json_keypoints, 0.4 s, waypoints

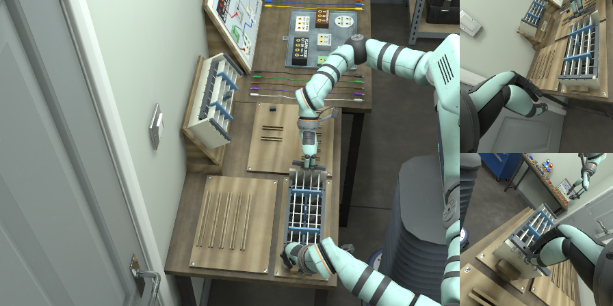R 465 -44 104, 0 5 -100, 0 100 5, 5, tips 14 27 106, 17 45 104, 4 44 103. L 480 348 187, 0 0 -100, -77 64 0, 14, tips 13 -26 104, 18 -53 106, 3 -53 106. Base. Camera 462 1104 1523, 13 -63 -76, -99 -14 -6
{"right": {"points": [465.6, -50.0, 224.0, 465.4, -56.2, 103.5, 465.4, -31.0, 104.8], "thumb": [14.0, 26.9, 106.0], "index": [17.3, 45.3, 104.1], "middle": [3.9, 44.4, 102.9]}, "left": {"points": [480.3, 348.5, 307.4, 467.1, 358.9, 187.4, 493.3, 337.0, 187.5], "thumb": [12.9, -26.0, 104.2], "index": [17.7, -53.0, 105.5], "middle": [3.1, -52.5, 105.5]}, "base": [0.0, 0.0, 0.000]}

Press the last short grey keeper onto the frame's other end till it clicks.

{"right": {"points": [466.2, -51.5, 223.2, 466.0, -55.1, 102.8, 466.0, -35.1, 103.9], "thumb": [14.2, 36.6, 103.6], "index": [16.9, 39.1, 101.6], "middle": [4.1, 40.6, 100.9]}, "left": {"points": [480.4, 348.7, 307.3, 467.2, 359.2, 187.2, 493.3, 337.2, 187.3], "thumb": [13.1, -26.1, 104.2], "index": [18.0, -53.5, 105.1]}, "base": [0.1, 0.0, 0.000]}
